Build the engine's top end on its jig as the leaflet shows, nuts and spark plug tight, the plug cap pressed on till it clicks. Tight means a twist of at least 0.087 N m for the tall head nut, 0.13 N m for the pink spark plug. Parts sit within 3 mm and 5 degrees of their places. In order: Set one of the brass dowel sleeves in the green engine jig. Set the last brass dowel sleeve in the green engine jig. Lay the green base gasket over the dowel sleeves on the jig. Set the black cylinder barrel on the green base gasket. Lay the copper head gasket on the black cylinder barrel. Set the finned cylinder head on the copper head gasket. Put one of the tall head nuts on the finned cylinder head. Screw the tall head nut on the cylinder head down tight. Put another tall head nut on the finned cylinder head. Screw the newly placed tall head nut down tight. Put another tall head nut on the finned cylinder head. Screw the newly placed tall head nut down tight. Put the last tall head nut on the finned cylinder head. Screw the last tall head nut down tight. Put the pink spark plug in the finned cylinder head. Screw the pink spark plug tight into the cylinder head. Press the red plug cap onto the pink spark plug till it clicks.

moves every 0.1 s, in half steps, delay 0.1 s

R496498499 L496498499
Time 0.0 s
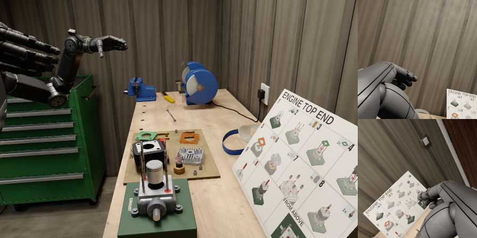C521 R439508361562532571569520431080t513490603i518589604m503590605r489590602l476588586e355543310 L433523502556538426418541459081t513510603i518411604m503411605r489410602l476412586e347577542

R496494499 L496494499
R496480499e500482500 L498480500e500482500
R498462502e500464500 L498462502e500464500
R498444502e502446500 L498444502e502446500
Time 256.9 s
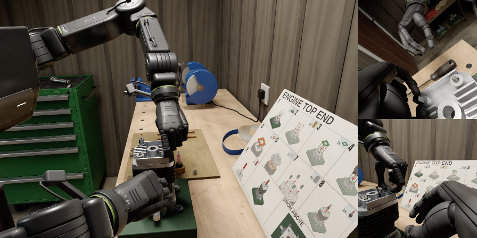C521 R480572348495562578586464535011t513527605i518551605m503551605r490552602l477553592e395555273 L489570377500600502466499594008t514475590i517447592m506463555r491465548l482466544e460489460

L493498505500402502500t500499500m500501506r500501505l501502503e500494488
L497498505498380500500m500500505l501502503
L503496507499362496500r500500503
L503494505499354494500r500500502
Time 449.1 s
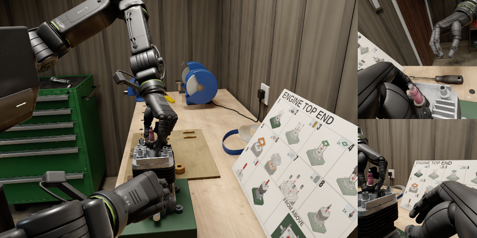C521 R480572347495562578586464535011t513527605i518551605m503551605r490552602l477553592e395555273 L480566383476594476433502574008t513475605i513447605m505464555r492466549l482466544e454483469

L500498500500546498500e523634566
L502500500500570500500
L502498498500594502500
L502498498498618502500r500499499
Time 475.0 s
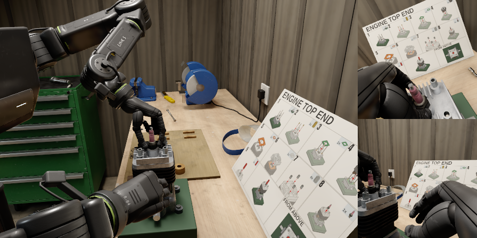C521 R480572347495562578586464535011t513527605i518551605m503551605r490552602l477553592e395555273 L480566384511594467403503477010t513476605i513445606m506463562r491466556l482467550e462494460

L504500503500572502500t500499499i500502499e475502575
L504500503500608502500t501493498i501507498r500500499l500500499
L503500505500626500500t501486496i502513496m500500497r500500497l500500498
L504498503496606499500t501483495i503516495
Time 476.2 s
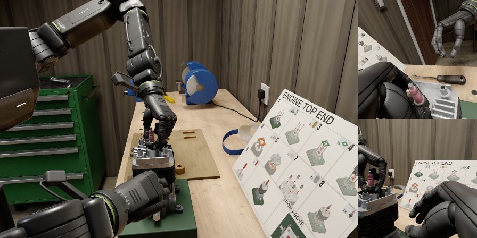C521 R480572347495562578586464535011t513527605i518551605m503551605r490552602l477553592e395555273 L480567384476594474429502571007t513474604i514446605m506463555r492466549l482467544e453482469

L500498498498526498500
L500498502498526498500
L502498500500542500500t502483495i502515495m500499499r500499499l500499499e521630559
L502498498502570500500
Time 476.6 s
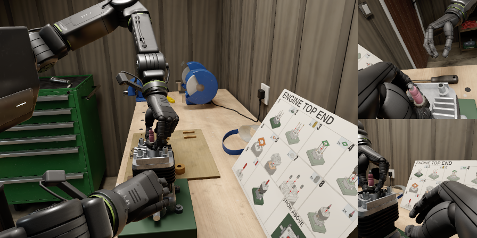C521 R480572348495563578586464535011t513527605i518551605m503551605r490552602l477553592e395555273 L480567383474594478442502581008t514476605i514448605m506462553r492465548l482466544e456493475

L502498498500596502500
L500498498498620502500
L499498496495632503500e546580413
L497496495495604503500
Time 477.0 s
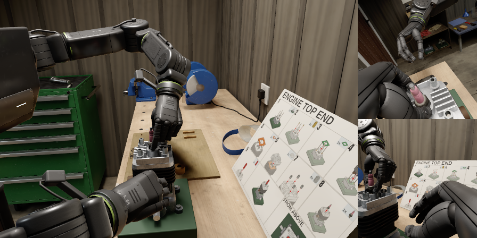C521 R480572348495563578586464535011t513527605i518551605m503551605r490552602l477553592e395555273 L481567383466594498499501600008t515475605i514447606m506462553r492465548l482466543e462514471

L498496498496562501500
hold
hold
hold
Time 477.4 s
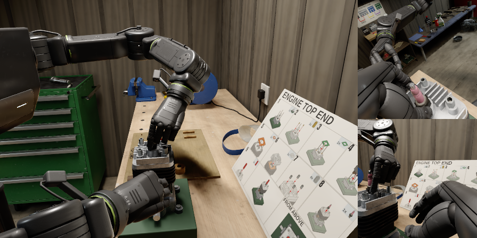C521 R480572348495563578586464535011t513527605i518551605m503551605r490552602l477553592e395555273 L481567383466594505525504597008t515475605i514447606m506462553r492465548l482466543e465516465

L498498502502500500500
Lt499490497i500509497
L498498502502496500500t500499500i500501500
L500498502500494500500t500501500i500499500
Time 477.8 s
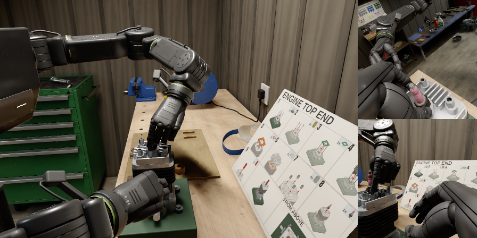C521 R480572347495563578586464535011t513527605i518551605m503551605r490552602l477553592e395555273 L480567383466594506525503597009t515476605i513446606m506462553r492465548l482466543e465516465

L500498502500494500500t501501500i501499500
L499498504500480500500t500502500i500498500
L497498505500448500500t500502500i500497500
L496500507500416500500t499504500i500496500m500501503r500500501l500500501
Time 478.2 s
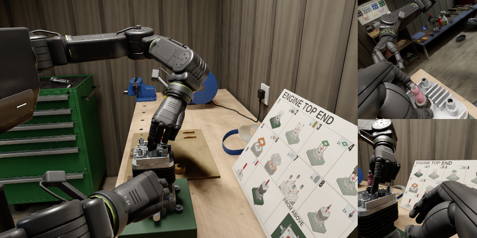C521 R480572347495562578586464535011t513527605i518551605m503551605r490552602l477553592e395555273 L481567383465594503513502599013t515478605i514444606m506462553r492465548l482466543e464515468

L496500509500392498500t498503500i499497500m500500505r500501503l500501504e460442578
L496498509500384498500m500500505
L495496507498394500500m500500505r500502503
L493494505496412499500t499500499m500501504r500501504e473388494
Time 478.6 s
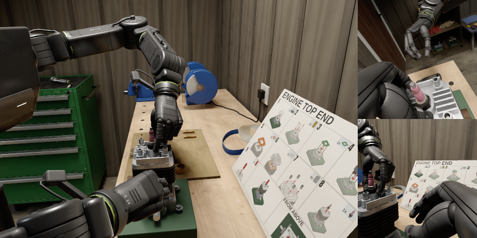C521 R480572348495563578586464535011t513527605i518551605m503551605r490552602l477553592e395555273 L481567384471594483453501588017t513481605i513441606m506462559r492466551l482467547e457503478

L491496502498426500500m499500502r500500504l500500501
L489498502500432502500m499500501l500500501
L489500502500420502500m500500501l500500501
L493500505500392500500r500500501l500500501
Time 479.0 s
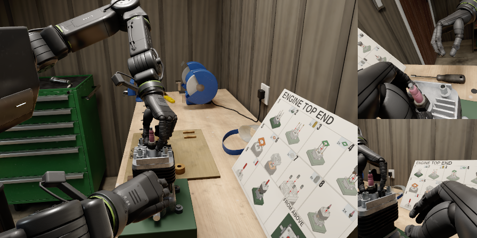C521 R480572347495562578586464535011t513527605i518551605m503551605r490552602l477553592e395555273 L480567384479594473421500561016t512481604i513441606m505463561r492466555l482467548e455494477

L495498503499366496500l501500502e537550456
L494498499499350496500t502501501m500500501e549508396
L494494499497372493500i499505499e540472373
L496496501499418494500i499503499
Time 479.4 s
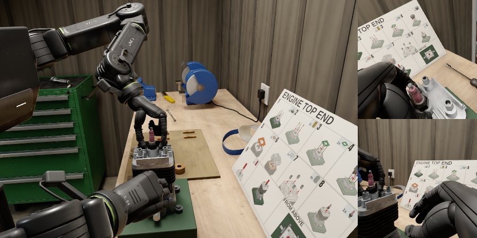C521 R480572347495563578586464535011t513527605i518551605m503551605r490552602l477553592e395555273 L480567384504594466400501490016t513481604i513440606m505463562r492466556l482467550e461497466

hold
Li499500500
hold
L499500504500498500500
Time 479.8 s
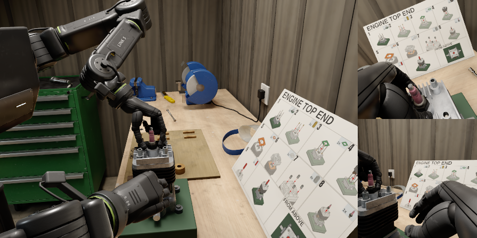C521 R480572347495563578586464535011t513527605i518551605m503551605r490552602l477553592e395555273 L480566384511594468403503474016t513481605i512441606m505463562r492466556l482467550e462495460

hold
hold
L498498502500502500500t500497500i500504500e497490495
L498498502500504500500t500494500i501506500e495482495
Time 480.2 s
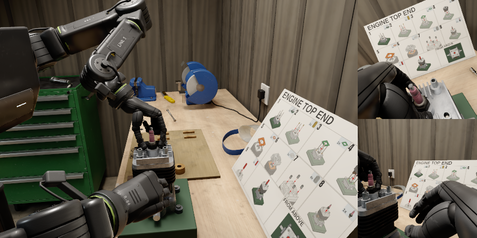C521 R480572347495562578586464535011t513527605i518551605m503551605r490552602l477553592e395555273 L480566384511594467404503474015t513480605i512442606m505463562r492466556l482467550e462495460

L497498504500506500500i501506500
L498498502500512500500t500495500i501506500
L500498502500540500500t500497499i500505499
L502500502500572500500t500491497i501511496m500500498r500500498l500500499e477502575
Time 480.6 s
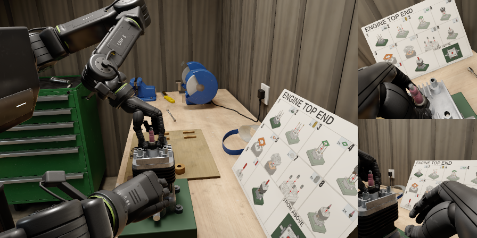C521 R480572347495562578586464535011t513527605i518551605m503551605r490552602l477553592e395555273 L480566384509594467402503481009t513476605i513445606m505463562r492466556l482467550e461493461

L504500503500606502500t501485495i502517494m500500497l500500498
L504500503500624502500t502483495i503517494r500500497e463510593
L504498503498610500500i503517494m500500497l500500498
L502496500496582499500t501484495r500500498l500500498
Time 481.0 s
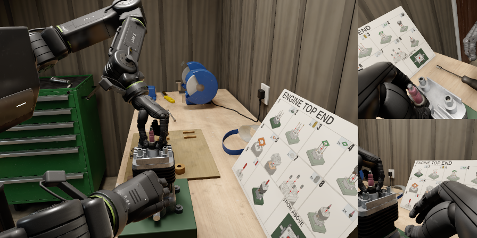C521 R480572348495563578586464535011t513527605i518551605m503551605r490552602l477553592e395555273 L480567384487594469409501542007t514474604i513446606m505463559r492466553l482467548e456494475

L502496500496556499500t500485495m500500497r500500498
L500498500498544500500r500500498l501499498
L498498502498542500500e495442456
L500498498498538498500m500500498r500500498l500500498e501476476
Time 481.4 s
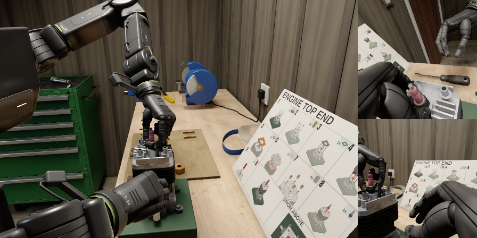C521 R480572347495563578586464535011t513527605i518551605m503551605r490552602l477553592e395555273 L480567384478594474426502568007t513474604i513446606m506463556r492466550l483466545e454487473

L502496498498538498500
L502498498500546498500
L502498498500570500500m500500498r499499498l500499499e529658549
L502498500500592502500
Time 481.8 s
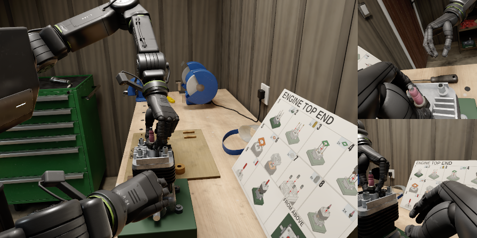C521 R480572348495563578586464535011t513527605i518551605m503551605r490552602l477553592e395555273 L480567383473594481447502585008t513476605i513448605m506463554r492466549l482466544e456497476

L502498498497614504500
L501498496497632504500t500482494r500499499l500499499
L497496495495616503500e540556410
L496496497495576503500
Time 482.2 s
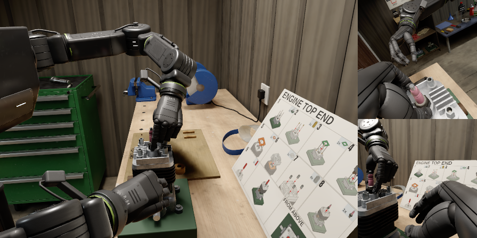C521 R480572347495563578586464535011t513527605i518551605m503551605r490552602l477553592e395555273 L481567383466594502511502599008t515476605i513448605m506463553r491465547l482465543e463516468

hold
hold
hold
hold
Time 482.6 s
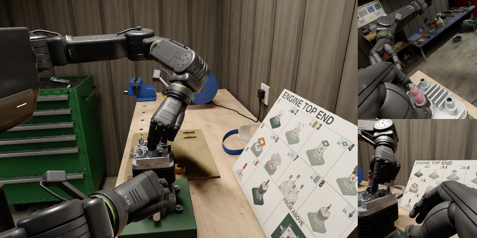C521 R480572348495563578586464535011t513527605i518551605m503551605r490552602l477553592e395555273 L480567383465594506525503597008t514475604i513448605m506463553r492465547l482465543e465517465

L500498502500498498500t499488496i502512496r500499500
L500498502500496498500t500496499i501503499r500499500
L500498502500494498500t500501500i500499500r500501500
L499498504500488500500t500501500i500499500r500501500
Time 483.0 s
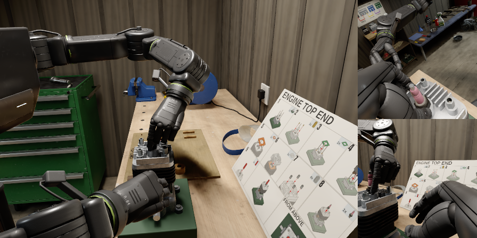C521 R480572347495563578586464535011t513527605i518551605m503551605r490552602l477553592e395555273 L480567383466594505524503597010t514477605i513446606m506463553r492465547l482465543e465517465

L499498504500460500500t500502500i500499500
L499498506502428500500t500502500i500498500
L496498509502400500500t500504500i500495500m500500502r500500501l500500501e465454575
L496500511500384500500t499502500m500500505r500499504l500501503
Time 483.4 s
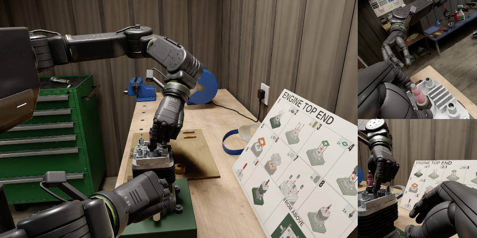C521 R480572347495562578586464535011t513527605i518551605m503551605r490552602l477553592e395555273 L481567383466594496491501600014t514480605i513443606m506463554r492465547l482465543e461514473

L494498509498386498500m500501506r500500504l501503504
L493496505496400499500m500501506l500501503e469394514
L489496502496416499500r500502503e481432502
L487498502498424502500m500500503r500502503l500500501e491494513
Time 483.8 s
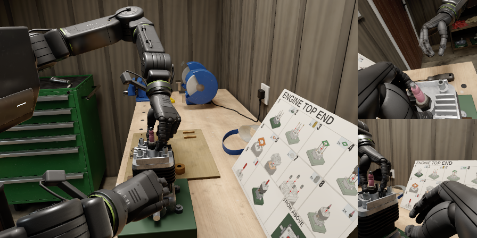C521 R480572348495562578586464535011t513527605i518551605m503551605r490552602l477553592e395555273 L481567384475594477436502577016t513481605i513440606m506464561r492466552l482466547e456498478

L489500502500410502500l500500502e505552517
L493498503500384500500r500500502
L495498503498360498500r500499502l501501503e538542440
L495498497499350496500l501501502e551484380
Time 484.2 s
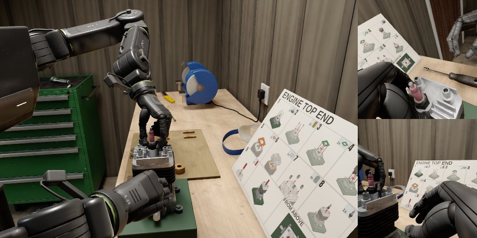C521 R480572348495563578586464535011t513527605i518551605m503551605r490552602l477553592e395555273 L480567385490594468404499528015t512480604i513440606m506464562r492467555l482467549e458505478

L495496495497376493500e541452365
L497496495502424492500i499501500
L498498502501466494500
hold
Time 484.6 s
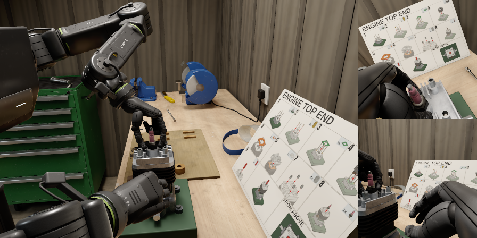C521 R480572347495562578586464535011t513527605i518551605m503551605r490552602l477553592e395555273 L480566383511594467403503475016t513481605i513441606m506464562r492466556l482467550e463499462

hold
hold
L498498500502500500500
Lt500499500i500502500
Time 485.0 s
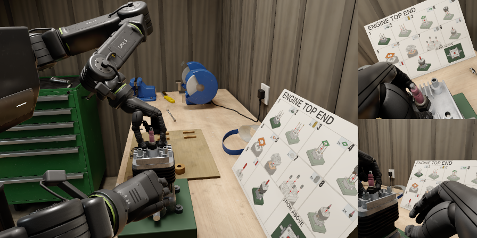C521 R480572348495563578586464535011t513527605i518551605m503551605r490552602l477553592e395555273 L480566384512594467404503474016t513481605i512441606m506464562r492466556l482467550e463499461

Lt500495500i501507500
L500498502500504500500t500495500e496488497
L500500502500506500500t500495500i501507500e496482501
L500500502500508500500t500495500i500501499e494476499
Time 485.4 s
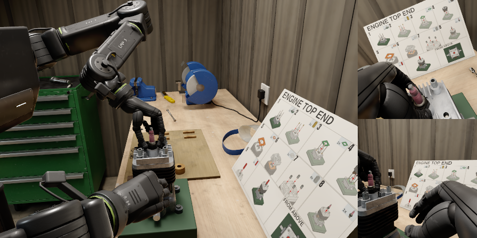C521 R480572347495563578586464535011t513527605i518551605m503551605r490552602l477553592e395555273 L480566384511594468403503475010t513477605i513446606m506464562r492466556l482467550e463497461

L498500502500526500500t500495499i500507498e489486522
L500498502500558500500t500490497i501513496m500500498r500500498l500500498
L504500503500594502500t501484494i503519493m500500497
L504500503500624502500i503519493r500500497l501500498
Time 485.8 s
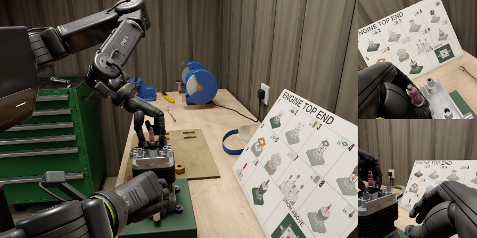C521 R480572347495562578586464535011t513527605i518551605m503551605r490552602l477553592e395555273 L480567383501594467400502502007t513475604i513446606m506464561r492466554l482467549e460496468

L504498503498618500500t501484495m500500497l501500498e463480564
L502496502496586499500t501484495r500500498
L502496500496554499500m500500497r500500498l500500498
L500498500498534500500
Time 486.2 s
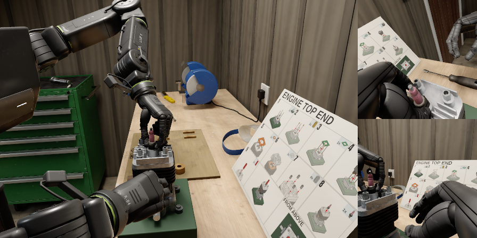C521 R480572347495563578586464535011t513527605i518551605m503551605r490552602l477553592e395555273 L480567383483594470416502554007t513475604i513447605m506464558r492466552l483467546e455492476

L500498502498530500500i503518494m500500497r500500498l500500498
L500498502500528500500
L498500502500528502500m500500498r500500498l500499498e493442452
L498498502500528500500e494444448
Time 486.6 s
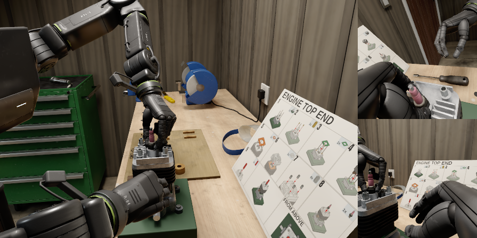C521 R480572347495563578586464535011t513527605i518551605m503551605r490552602l477553592e395555273 L480567383478594473427502568007t513475604i513447606m506463555r492467549l482467544e454485471

L498498498498526498500m500499498r500499498e505498487
L500498498498526498500
L500498500500526498500
L502500502500546500500
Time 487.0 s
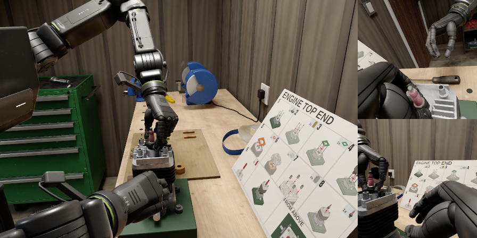C521 R480572348495563578586464535011t513527605i518551605m503551605r490552602l477553592e395555273 L480566383475594477438502578008t512476605i513448606m506463553r492466548l482466543e455489473

L504500501502574500500t502482494r499499499l500499499
L502500498500600502500
L500498498498622502500t500482494i503516494
L499498496495630503500e546584413
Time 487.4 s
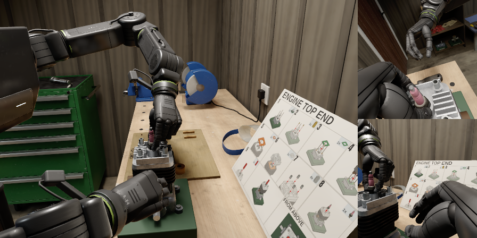C521 R480572347495563578586464535011t513527605i518551605m503551605r490552602l477553592e395555273 L480567383467594493481501598008t515476605i513448606m506463553r491465547l482465543e460510474

L498498498495600503500
hold
L500498502498522500500
L500498502t498483495r500499500
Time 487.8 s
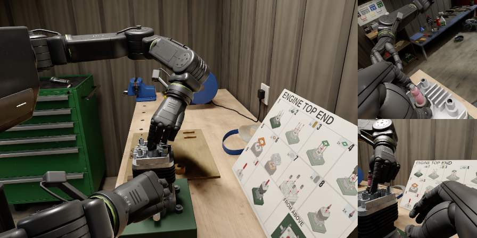C521 R480572347495563578586464535011t513527605i518551605m503551605r490552602l477553592e395555273 L480567383465594506525503597008t514476604i514448606m506463553r491465547l482465543e465516465

L500498502
hold
L500498502502498500500t500491497i501509497
L500498502502496500500t501500500i500499500r500501500
